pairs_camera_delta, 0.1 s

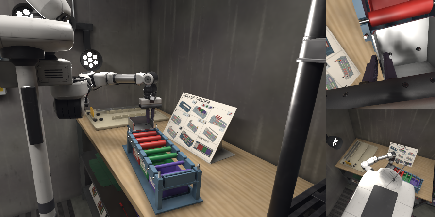R -70 62 1117, -3 96 27, -92 8 -38, 14. Base. Camera 516, 4 -96 -27

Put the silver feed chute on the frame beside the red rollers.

position x=+0 y=-3 z=-1 rotation rx=+0.0 ry=+0.0 rz=+0.0 grip=+5 | base forward=+0 left=+0 turn_left=+0.0
